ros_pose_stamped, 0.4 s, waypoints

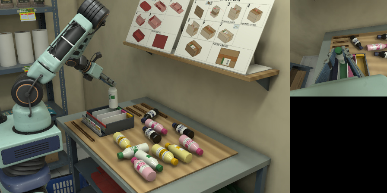R 504 272 229, 77 17 -62, 21 -98 0, 26. Base. Camera -231 -1136 726, 53 78 -34, 83 -56 -1
pose: {position: {x: 0.5042, y: 0.2715, z: 0.2293}, orientation: {x: -0.895, y: -0.097, z: -0.434, w: 0.047}}
gripper: {position: 0.0261}
base: {forward: 0.0000, left: 0.0000, turn_left: 0.000}

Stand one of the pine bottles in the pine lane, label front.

pose: {position: {x: 0.5096, y: 0.2738, z: 0.1977}, orientation: {x: -0.898, y: -0.097, z: -0.427, w: 0.051}}
gripper: {position: 0.0005}
